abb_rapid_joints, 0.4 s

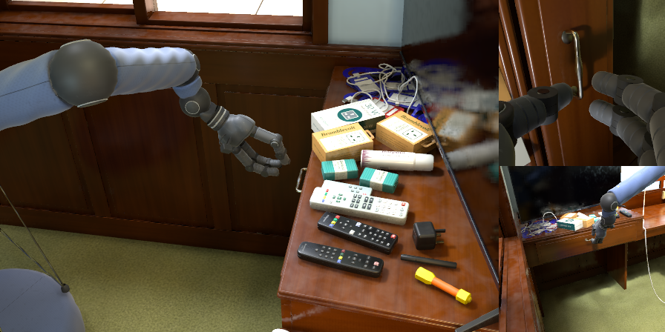R joints 114 20 -125 102 -68 -33 18, 949 -127 810, 73 -23 -65, -56 33 -76, 17, tips 0 -20 176, 15 19 178, -15 19 178. Torso joints 467. Base. Camera 807 -1457 1823, 4 79 -61, 99 -10 -7
MoveAbsJ [113.5,19.6,-124.5,102.4,-67.5,-33.4,17.6], vmax, fine, tool0;
g_MoveTo 16.8;
Set_thumb [0.0,-20.4,176.4];
Set_index [15.2,18.9,178.0];
Set_middle [-15.2,18.9,178.0];
Set_torso [467.2];
Set_base [0.0,0.0,0.0];

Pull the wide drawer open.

MoveAbsJ [112.1,20.1,-126.2,102.5,-67.5,-40.3,10.7], vmax, fine, tool0;
g_MoveTo 17.0;
Set_thumb [0.0,-20.6,176.4];
Set_index [15.2,18.7,178.1];
Set_middle [-15.2,18.7,178.1];
Set_base [-0.1,-0.1,0.0];
